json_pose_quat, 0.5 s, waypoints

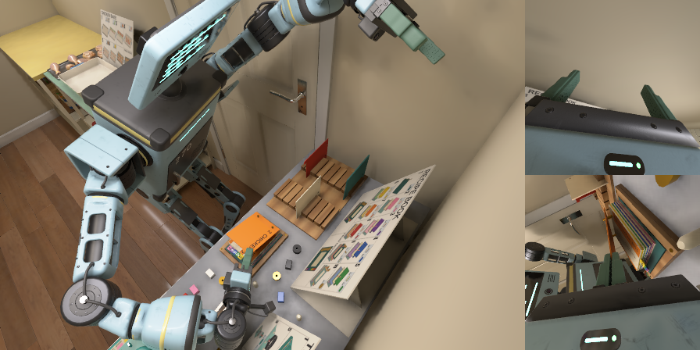R 460 -248 80, -30 93 -24, -8 -27 -96, 2. L 734 3 587, 77 -54 -34, -32 -78 54, 110. Base. Camera 711 -472 811, -36 53 -77, 89 44 -12
{"right": {"position": [0.460, -0.248, 0.080], "rotation": [0.601, -0.784, -0.060, 0.142], "gripper": 0.002}, "left": {"position": [0.734, 0.003, 0.587], "rotation": [0.330, 0.818, -0.003, 0.472], "gripper": 0.110}, "base": [0.000, 0.000, 0.000]}

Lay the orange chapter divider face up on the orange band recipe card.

{"right": {"rotation": [0.602, -0.783, -0.058, 0.145], "gripper": 0.043}}
